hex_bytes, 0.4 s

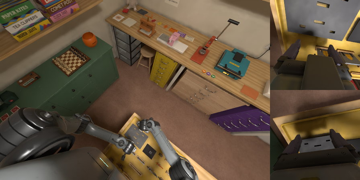R 70 984 59, 1 100 0, 78 -1 -63, 94. L -45 993 -80, 0 100 0, 78 0 -63, 93. Base. Head 39 66. Camera 1054, 0 91 41, 100 0 0

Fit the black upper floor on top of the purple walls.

7F18008598147FB7E6000800800800800800800017800800800800800
